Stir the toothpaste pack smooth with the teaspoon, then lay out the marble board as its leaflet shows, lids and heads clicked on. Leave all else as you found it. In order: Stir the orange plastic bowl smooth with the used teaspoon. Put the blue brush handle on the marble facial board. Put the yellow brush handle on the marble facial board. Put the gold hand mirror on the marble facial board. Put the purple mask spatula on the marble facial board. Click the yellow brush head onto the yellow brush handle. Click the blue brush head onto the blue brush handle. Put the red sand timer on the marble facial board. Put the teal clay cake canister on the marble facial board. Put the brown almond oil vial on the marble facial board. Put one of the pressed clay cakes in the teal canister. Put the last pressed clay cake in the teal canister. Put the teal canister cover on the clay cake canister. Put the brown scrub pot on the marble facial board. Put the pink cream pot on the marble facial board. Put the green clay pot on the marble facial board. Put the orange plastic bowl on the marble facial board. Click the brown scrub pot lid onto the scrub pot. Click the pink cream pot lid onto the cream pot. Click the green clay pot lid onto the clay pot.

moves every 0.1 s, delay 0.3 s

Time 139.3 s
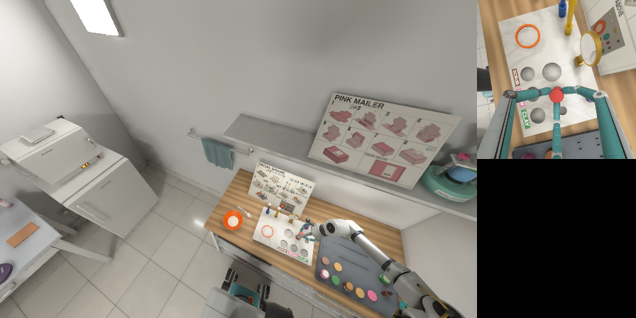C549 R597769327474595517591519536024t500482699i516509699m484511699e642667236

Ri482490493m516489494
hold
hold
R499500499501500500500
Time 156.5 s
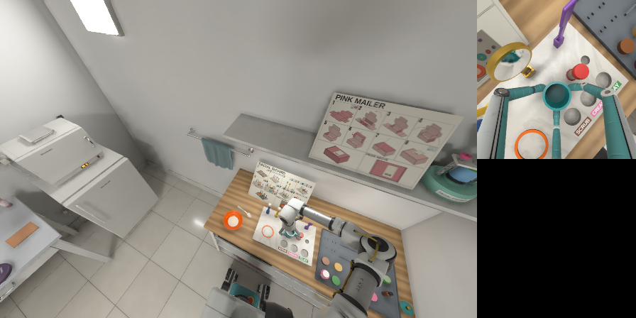C549 R582778333528596502482507402053t500468699i529517699m471517699e622667280

R499505500
hold
hold
hold
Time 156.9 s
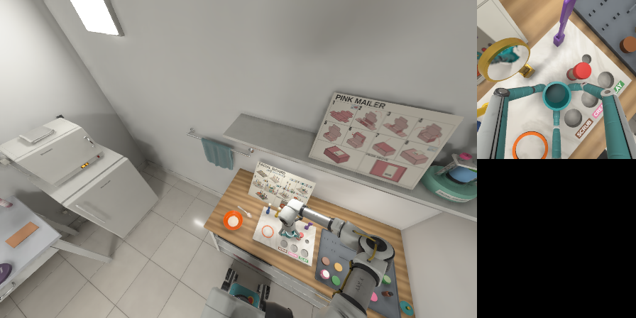C549 R582780333528596502482507402053t500468699i529516699m471517699e622668280

Rt500511498i487491497m514492497
Rt500504499i495497499m505497499
R499498499t500499500i501500500m499500500
Rt500499500i501500500m499500500
Rt500498500i501501500m498501500
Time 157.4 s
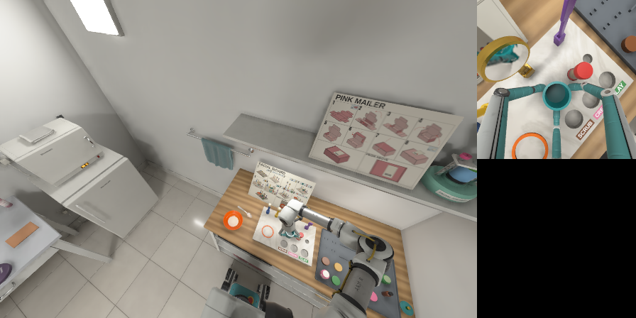C549 R583781333528596502482507402053t500468699i529517699m471517699e621669280

R499497499t500498500i502501500m498501500
R499491499t500496500i503502500m497502500
R499482499500502500500t500502500i498499500m502499500
R503465497501508501500t500509500i492496500m508495500
R510450493502516501500t500512500i490494500m510494500
R521445482503524502500t500498500i490494500m499500500
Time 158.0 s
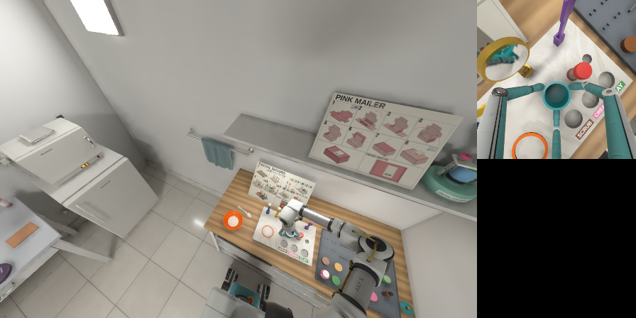C549 R583780333528596502482507402061t500463699i532518699m468519699e622668280

R533450471504529502500t500501500i499499500m502499500e530475455
R542465460504532502500t500508498i494497498m509495498
R547478452504533502500t500502500i499499500m502499500
R550490447504533502500t500503501i497498501m503498501
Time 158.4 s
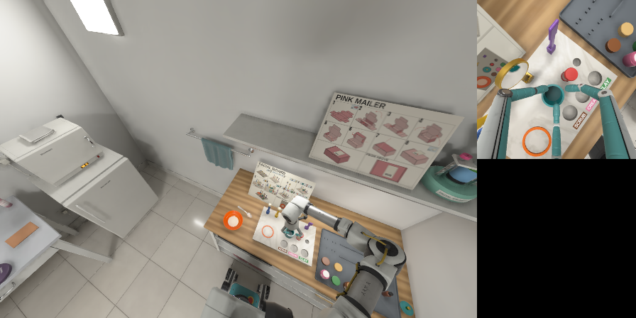C549 R585768331527596500469508405042t500472699i523513699m475514699e626663275

R551495444504533502500t500502501i498499501m502499501
R552498444504533501500
R553498444504533501500t500501500
R554499446504533501500t500506499i492495498m508495498
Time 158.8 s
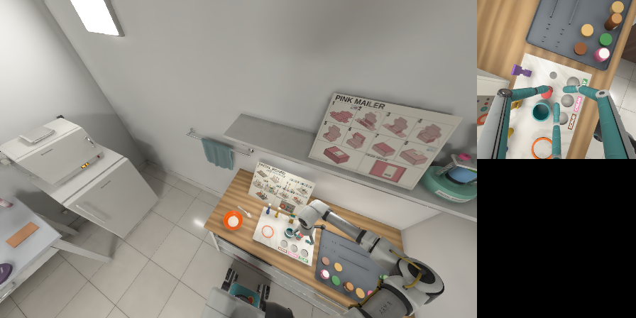C549 R599760317523597496439511422037t500473699i520511699m477513699e636659257

R555498447504533502500t500502500i499500500m502499500e508501419
R557498449504533502500t500504499i496498499m505497499
R559498452504533502500t500499501i504502501m497502501
R561498455504533502500
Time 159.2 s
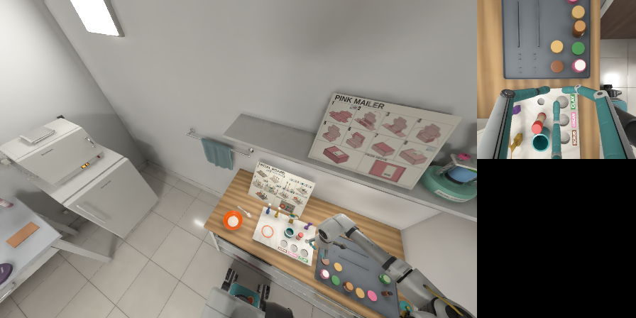C549 R616760300519598493415513449027t500478699i516509699m483510699e643660232

R563499457504533502500
R566499460504533501500
R568498463504533501500
R569498466504533501500
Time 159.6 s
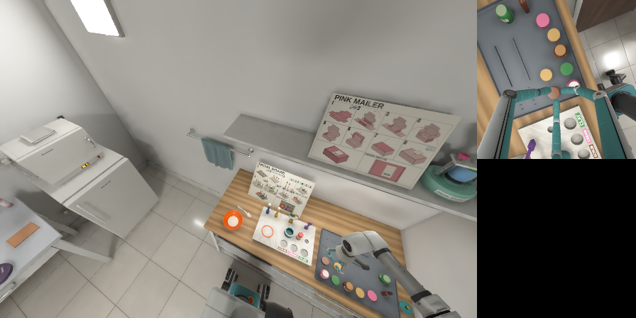C549 R634759286514599492402512483025t500480700i516509699m484509699e643661209

R570498469505533501500
R571498470505533502500
R571498471505533502500
R572498471505533501500
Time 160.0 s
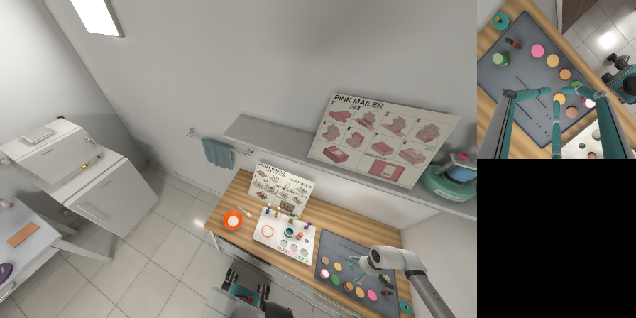C549 R655759274508599492402510519027t500480700i517509699m483510700e640662195

R570502471504533501500
R563512472504532501500
R554522476504530501500
R537527481503524500500
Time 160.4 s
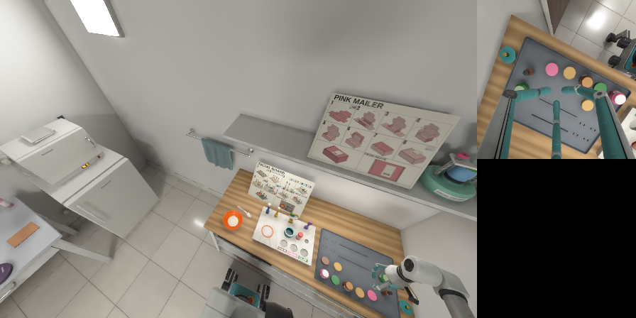C549 R677760265503600495415505553027t500480700i517509699m483510700e638662191

R521525488502518500500
R508516494
R501508498501505499500
hold
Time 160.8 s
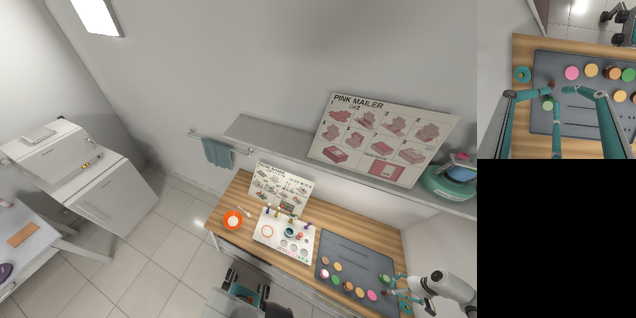C549 R695765258500600498437501578027t500480700i517509699m483510700e639663194

hold
hold
hold
hold
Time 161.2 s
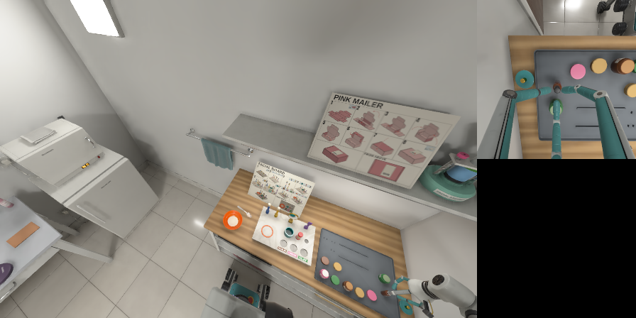C549 R697770257500600500444500583027t500480700i517509699m483510700e639664196

hold
R497498500
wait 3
R497503499
R496508498
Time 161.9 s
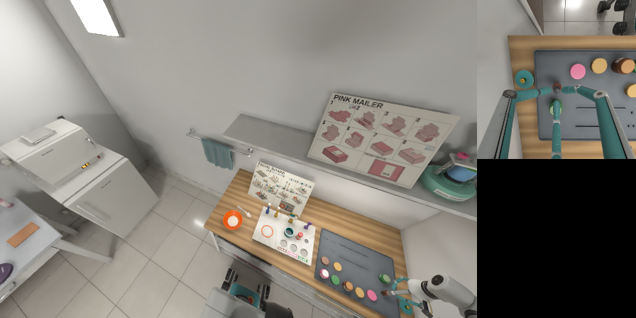C549 R697770257500600500444500583027t500480700i517509699m483510700e639664195

R496514497
R497517498501501500500
R497514498
R498509499
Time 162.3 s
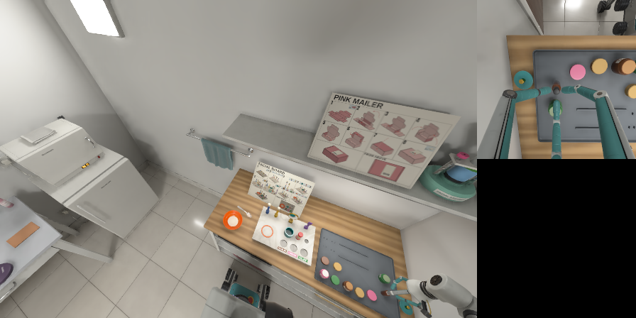C549 R697772257500600500444500583027t500480700i517509699m483510700e639664196

R498504499500500500500
hold
hold
Rt500504500i498499501m502498500
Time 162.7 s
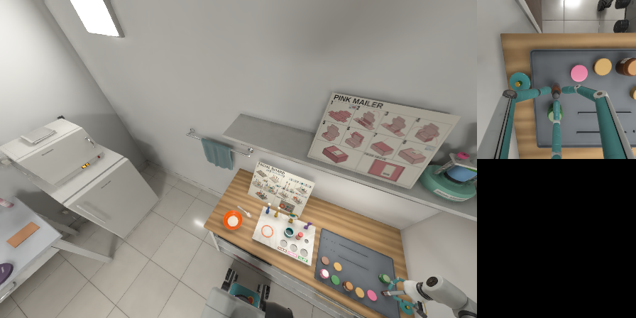C549 R697776256500600500445500584027t500480700i517509699m483510700e639665197

Rt500506500i496498501m504497500
Rt500506500i496498500m504497500
Rt500506500i494497500m505498500
Rt500506500i495497500m505498500
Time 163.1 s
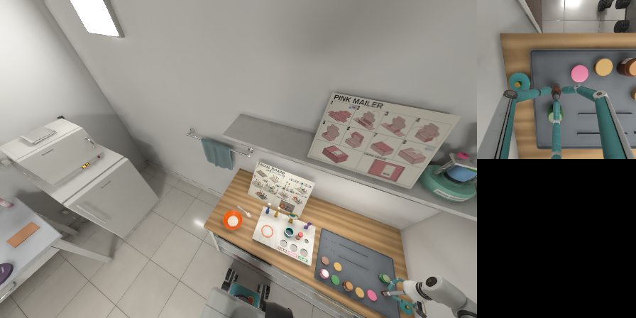C549 R697777256500600500445500583024t500482700i516509700m484509700e640665197

Rt500506500i495497500m505498500
Rt500503499i497498499m503498499
Rt500507497i491495496m508494496
Rt500510495i486492494m513491494
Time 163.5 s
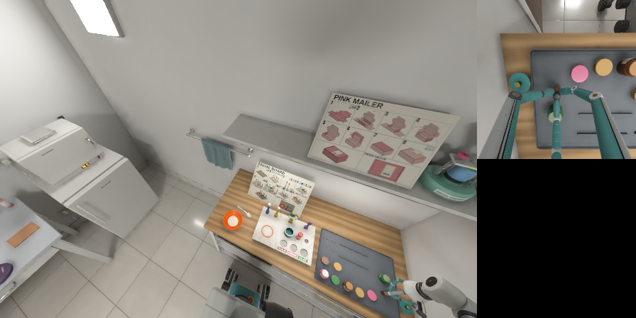C549 R697777256500600500445500583013t500489700i511506700m488507700e640665197

Rt500512495i485491493m515491493
Rm515491494
Ri486492494
Rm514491494
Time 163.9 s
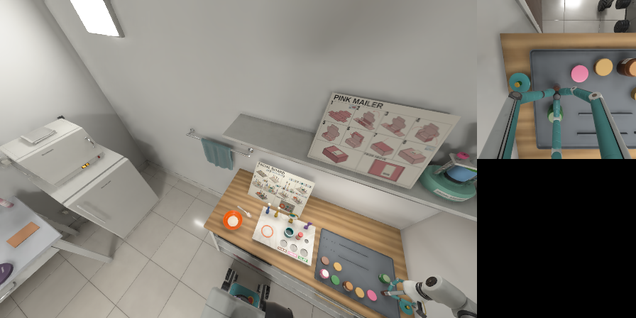C549 R697777256500600500445500583010t500490699i510506700m488507700e640665197

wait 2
R498491500
R496484501500499500500
R487475508500497500500
R475472516499495500500
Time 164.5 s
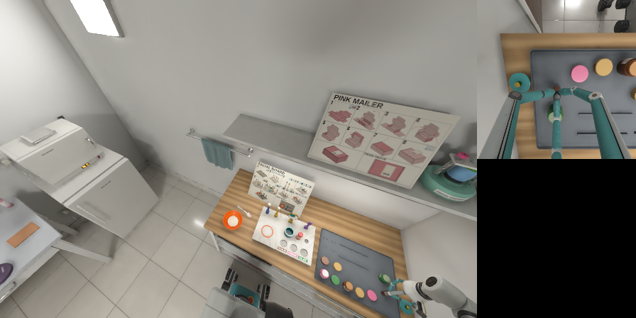C549 R697777256500600500445500583010t500490699i510506700m489507699e640665197

R461477528499493500500
R450486535499491500500
R444493540499490500500
R441496542499490500500
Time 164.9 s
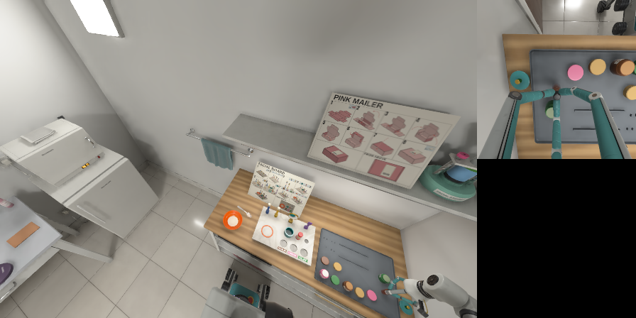C549 R694771258500600500443500582010t500490699i510506700m489507699e639664195

R440497543499491500500
R440498544499491500500
R441498543499491500500
R440498543499490500500e507500532
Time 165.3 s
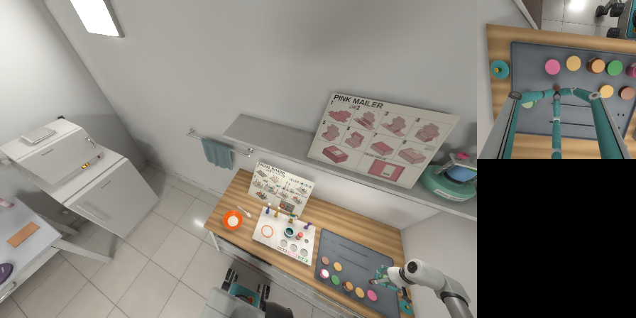C549 R678768270501600499435501576010t500490699i510506700m489507699e639664196

R440498543499490500500
R440498543499490500500t500510497i485493494
R441498543499491500500
R441498542499491500500
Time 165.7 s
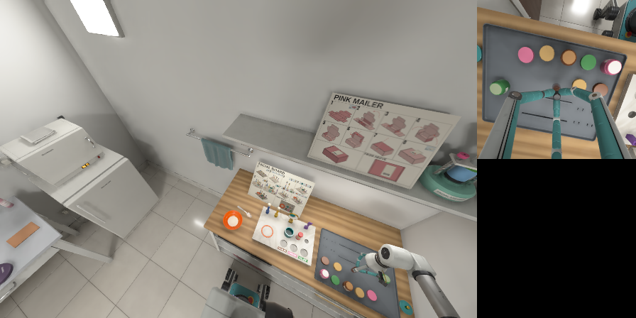C549 R660768283501600498428502569010t500490699i510506700m489507699e641664203

R441498543499491500500
R440498543499490500500
R440499543499490500500
R440499542499490500500e494501555
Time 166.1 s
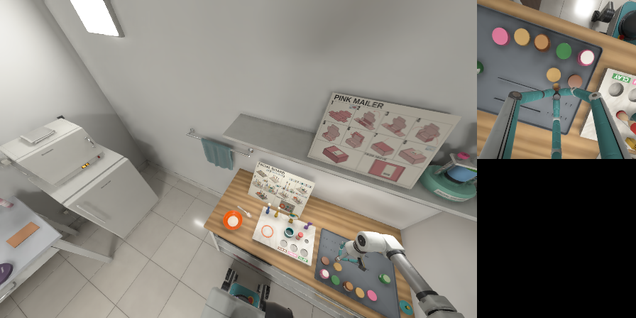C549 R642768297502600496421504561010t500490699i509506700m488507699e643664216

R443500541499491500500e491503556
R447501538499492500500e489501554
R459505529499493500500e490505541
R473508518500495500500
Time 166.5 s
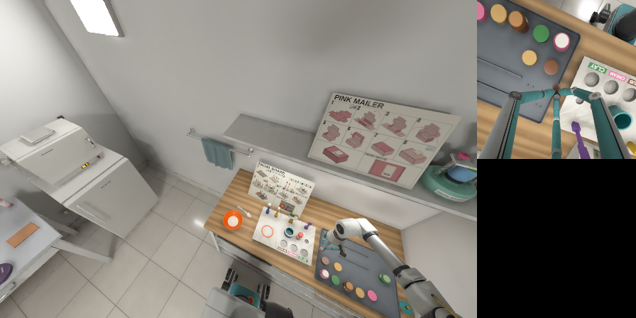C549 R624768310502600495415505553010t500490699i509506700m488507699e642665232

R486507509
R493504503
R497501500
hold
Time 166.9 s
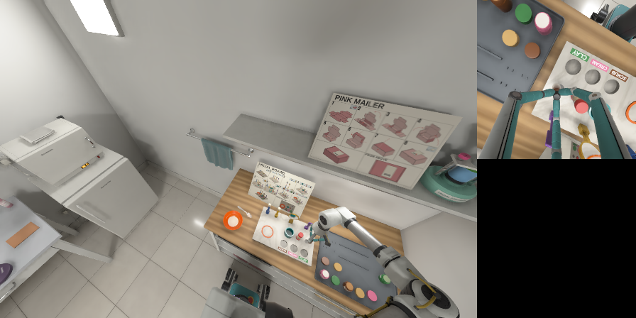C549 R611770320503600494411505545010t500490699i509506700m488507699e639666246

hold
R499499499500500499500
hold
hold
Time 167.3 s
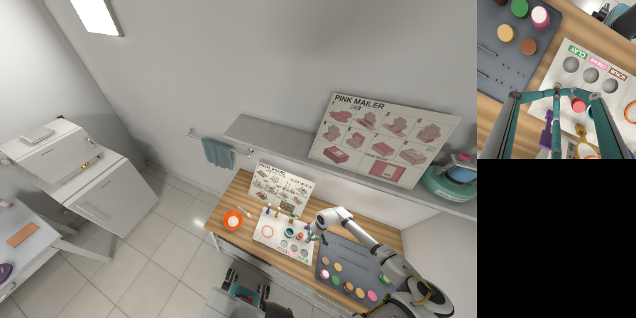C549 R609771321503600495411505545010t500490699i509506700m488507699e639667248

R498499500500500500500
R499500499502500502500
R500503498504500504500
R501505497505500504500
R501506497
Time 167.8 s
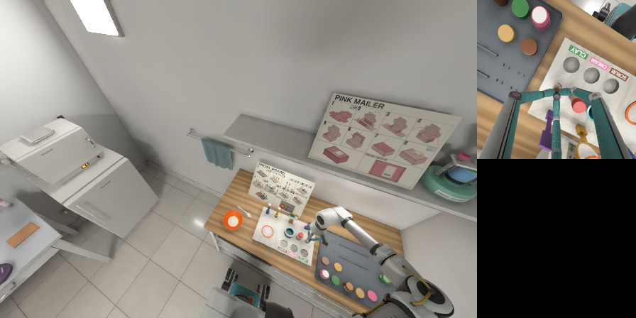C549 R610771321503600494411506545010t500490699i509506700m488507699e639667248

R500506498i486492494m515492494
R499506499
R498506500
R498506499
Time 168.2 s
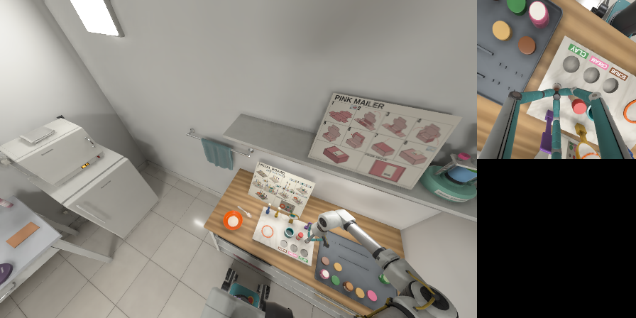C549 R610773321500600498410500545010t500490699i509506700m488507699e640668245

R498505500
hold
hold
R499499499
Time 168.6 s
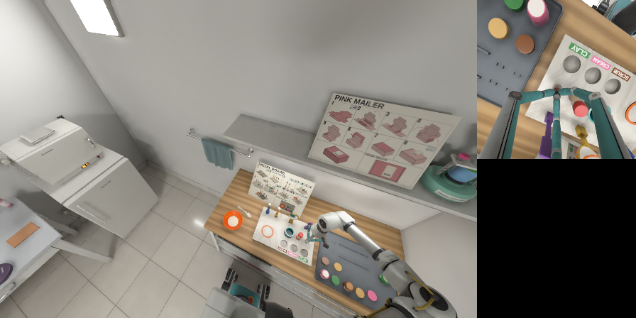C549 R610775321499600499410500545010t500490699i510506700m489507699e640669245

hold
hold
hold
hold
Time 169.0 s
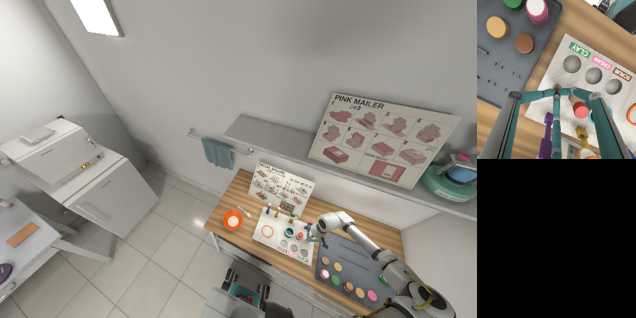C549 R610776321499600499410500545010t500490699i510506700m489507699e640669245

hold
R499500499
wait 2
Rt500507498i489495496m510494496
R499499500t500502499i497499499m503498499
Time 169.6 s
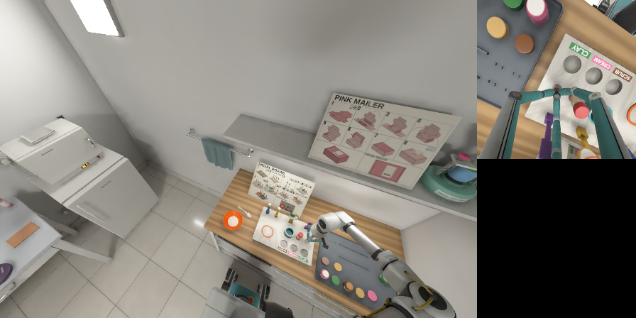C549 R610776321499600499410500545010t500490699i510506700m489507699e640669245

Rt500499500i501500500m499500500
Rt500499500i501501500m499501500
Rt500498500i501501500m498501500
R499497499t500498500i502501500m498501500
R499491499t500494500i505503500m496502500
R501483497500501500500t500497500i502501500m499501500
R509476489500505500500t500493500i506503500m495503500
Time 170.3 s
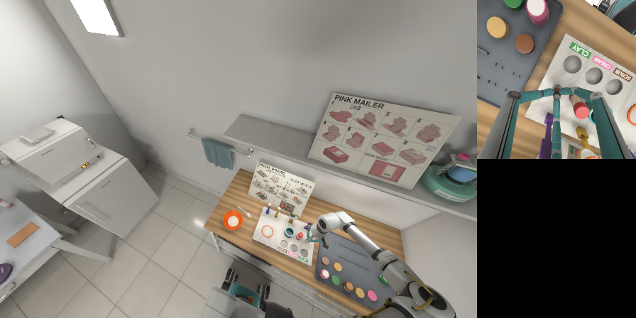C549 R610776321499600499410500545015t500487700i512507700m487508700e640669245

R521474479500510499500t500489500i509505500m491505500
R535479465500515499500t500485500i513508500m486507500
R545487455500517499500t500489500m491505500
R551494449500519500500
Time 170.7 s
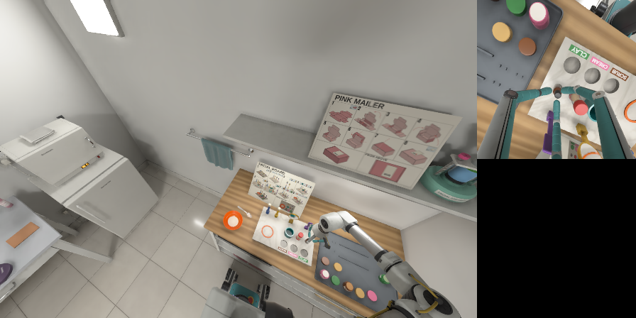C549 R611772319499600499412500547027t500480700i517510700m482511700e640668242

R553498447500519500500
R554503447500519500500
R552509449500519499500
R545523455500518499500
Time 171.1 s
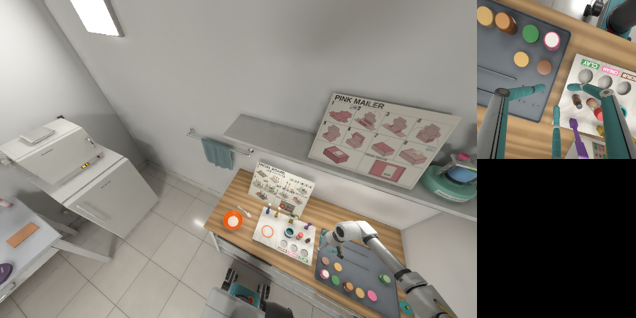C549 R625768306500600499422500562053t500467700i528517700m471517700e643666227

R536535464500517499500
R524538475500514499500
R513532486500510499500
R505520493
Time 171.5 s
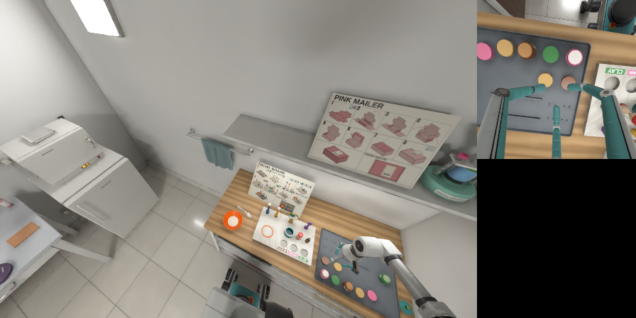C549 R641772292500600500436500577053t500467700i529517700m471517700e642665210

hold
hold
hold
hold
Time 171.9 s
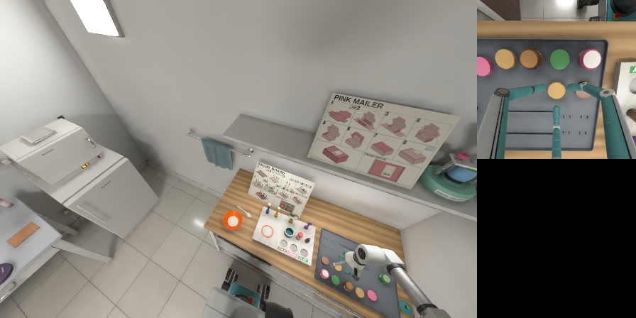C549 R646782287500600500444500583053t500467700i529517700m471517700e642667208

R498507500e501499505
R497514500
R498516500501500500500
R498513500
R498507499
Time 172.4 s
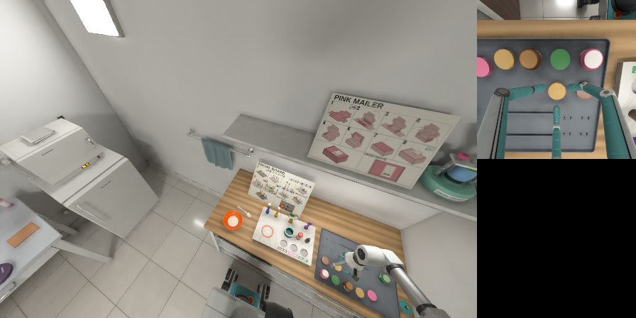C549 R646783287500600500445501583053t500467700i529517700m471517700e642667209

R498503499
R498500500500500500500
Rt500503500i497498500m503498500
Rt500505500i495497500m505497500
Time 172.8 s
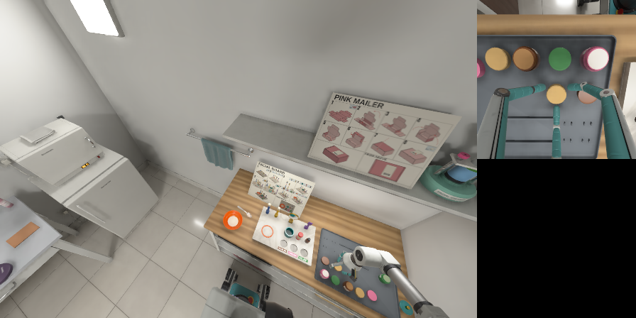C549 R646787287500600500445500583053t500467700i529517700m471517700e642668210

Rt500505500
Rt500505500i495497500m505497500
Rt500505500i495497500m505497500
Rt500505500i495497500m505497500
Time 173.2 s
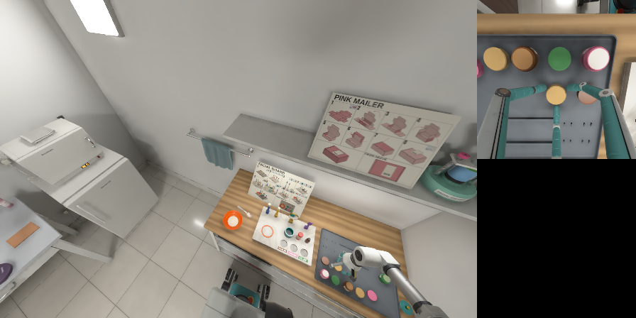C549 R646788287500600500445500583047t500470700i526515700m474515700e642668210

Rt500502499i498498499m502498499
R499499499t500506498i492495497m508495497
Rt500509497i488493496m512493496
hold
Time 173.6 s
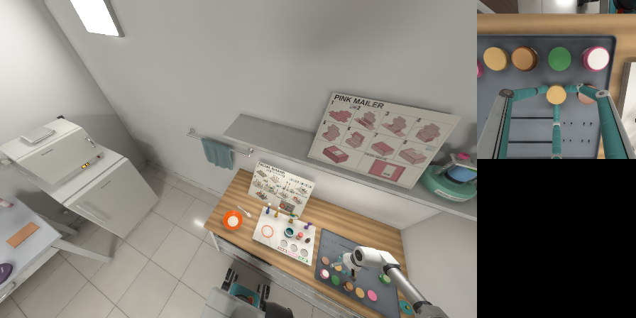C549 R646788287500600500445500583038t500474700i522513700m478513700e642668210

hold
R498492500
R497483500500498500500
R493467504500494500500
R487454508500488500500
R480444513500483500500
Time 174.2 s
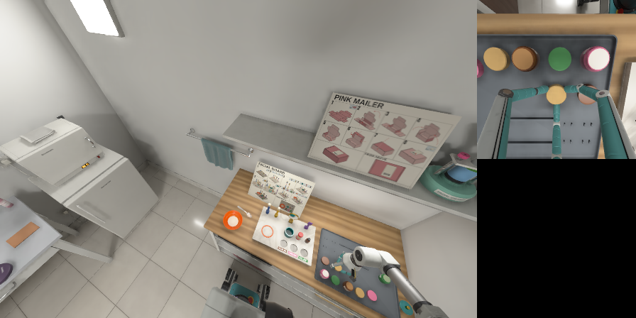C549 R646788287500600500445500583037t500475699i521512700m478513700e642668210

R474439517500481500500
R466443523500479500500
R459451528500479500500
R451465534500479500500
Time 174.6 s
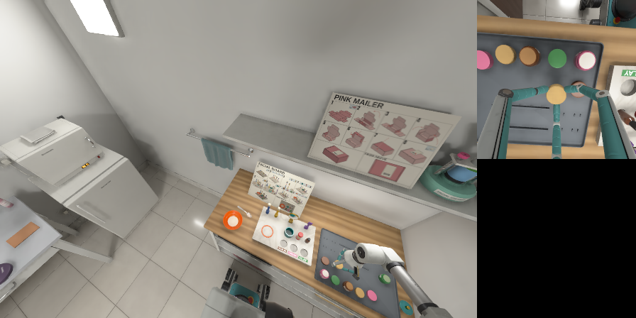C549 R643776289500600501437500577037t500475699i521512700m478513700e642666207

R446479538500479500500e503494542
R442489541500479500500e501498551
R441495542500479500500e499497556
R440497542500479500500
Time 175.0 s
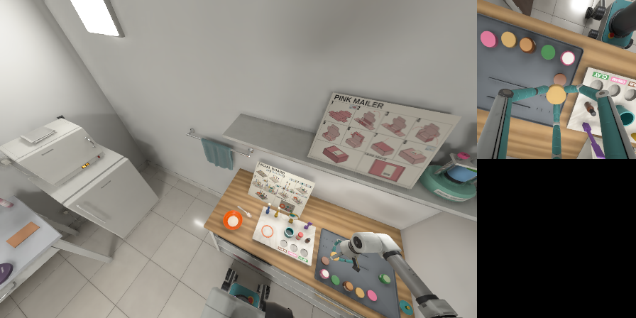C549 R632760297500600501421499561037t500475699i521512700m478513700e643663212

R440498542501479500500
R440498542501479500500
R441500541501479500500
R442506541501479500500
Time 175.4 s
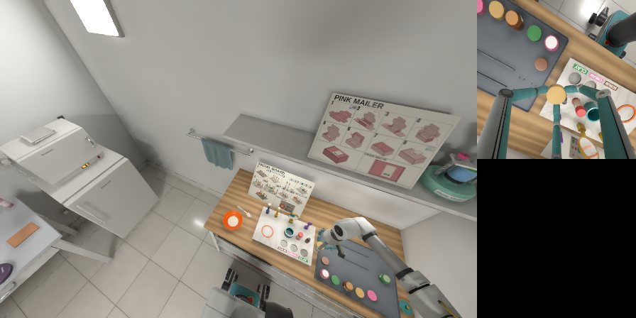C549 R614758310500600501409500542037t500475699i521512700m478513700e643663229

R444514539501479501500e480508558
R452527533501480501500
R463537525501481500500
R476538515501485500500
